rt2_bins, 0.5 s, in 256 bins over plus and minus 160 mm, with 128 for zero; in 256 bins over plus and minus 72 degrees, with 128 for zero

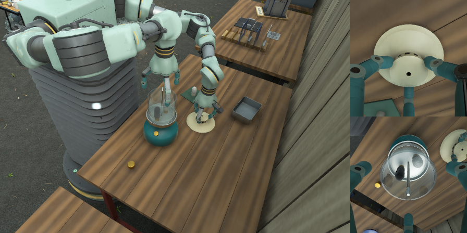R 414 -21 255, 0 0 -100, 98 22 0, 124, tips 0 -70 147, 61 35 146, -61 35 146. L 544 132 44, 0 0 -100, 0 -100 0, 53, tips 0 35 146, 30 -17 146, -30 -17 147. Base. Camera 707 -573 790, -26 63 -73, 88 46 7

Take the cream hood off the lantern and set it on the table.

0 129 127 100 128 128 128 33 128 128 128 128 128 128 128 128 128 128 128 128 128 128 128 187 128 128 128 128 128 128 128 128 128 128 128 128
